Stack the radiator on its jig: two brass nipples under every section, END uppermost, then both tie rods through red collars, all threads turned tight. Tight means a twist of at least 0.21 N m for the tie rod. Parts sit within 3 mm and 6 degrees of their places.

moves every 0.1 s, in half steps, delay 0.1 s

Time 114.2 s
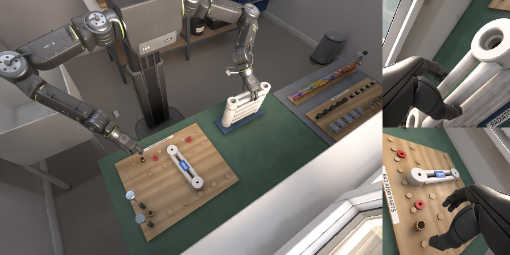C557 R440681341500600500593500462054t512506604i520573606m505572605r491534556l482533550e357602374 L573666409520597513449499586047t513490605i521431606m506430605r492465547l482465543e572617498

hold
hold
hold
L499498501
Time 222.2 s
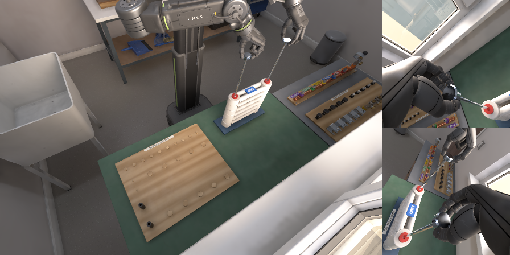C557 R552601397500600499598500519023t512519604i520555605m505555605r491536547l482535543e457571400 L595601422502600502438499578022t514482604i521446605m504447605r491464547l482465543e626529495

hold
R499520501500492500500 L500522503
R500544500500482500500 L500548500
R499574499500470500500 L499578499e501538467
R500596497500460500500 L500596497500502500500t499480495i498510497m501510496e498546462
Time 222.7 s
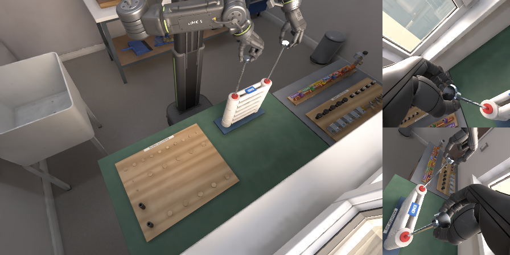C557 R552606397500600499597500525023t512519604i520555605m505555605r491536547l482535543e458573400 L595606422501600502438499578022t514482604i521446605m504447605r491464547l482465543e626531494

R499612499500454500500 L500610500
R499618501500452500500 L500616503
R499620504500452500500 L499618504500502500500
R499618504497454500500e540548508 L499616504500502500500
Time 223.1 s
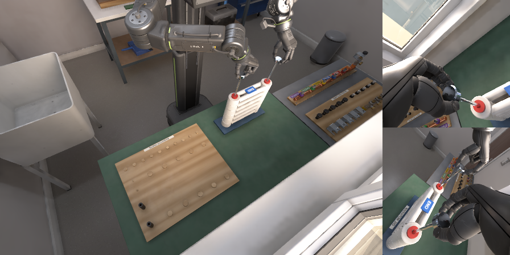C557 R552625396500600499587500549023t513519604i520555605m505555605r491536547l482535543e461581401 L595625421501600502438499579023t512482604i520447605m506446605r491464547l482465543e626540487

R499606504497458500500 L499606504e505592480
R499590504499466499500 L499592504e504582487
R499570504500478500500 L500570506e500562489
R497552503 L499552504t503479494i498509497e497542492
